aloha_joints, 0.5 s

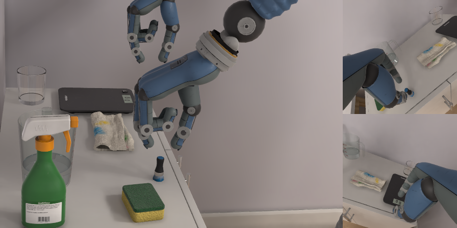R joints 141 38 22 104 -81 -26 62, 731 -319 164, -5 21 -98, 99 -9 -7, 19, tips 26 44 198, 28 106 200, 11 70 119, -19 64 107. L joints 136 -11 8 94 1 -5 3, 776 91 105, -3 0 -100, -98 17 3, 18, tips 27 -44 198, 28 -105 200, 11 -70 120, -18 -64 106. Torso joints 200. Camera 1049 1180 652, -23 -89 -40, -97 21 10
[2.368, -0.189, 0.137, 1.642, 0.017, -0.090, 0.055, 0.12, 0.027, -0.044, 0.198, 0.028, -0.105, 0.200, 0.011, -0.070, 0.120, -0.018, -0.064, 0.106, 2.462, 0.655, 0.380, 1.824, -1.409, -0.446, 1.087, 0.12, 0.026, 0.044, 0.198, 0.028, 0.106, 0.200, 0.011, 0.070, 0.119, -0.019, 0.064, 0.107, 0.200]

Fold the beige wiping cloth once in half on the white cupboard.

[2.285, -0.328, 0.109, 1.431, 0.110, -0.164, 0.180, 0.07, 0.027, -0.049, 0.197, 0.029, -0.099, 0.199, 0.011, -0.070, 0.118, -0.018, -0.065, 0.106, 2.279, 0.543, 0.465, 1.651, -1.409, -0.345, 1.114, 0.08, 0.027, 0.048, 0.197, 0.029, 0.101, 0.199, 0.011, 0.070, 0.119, -0.019, 0.064, 0.107, 0.199]
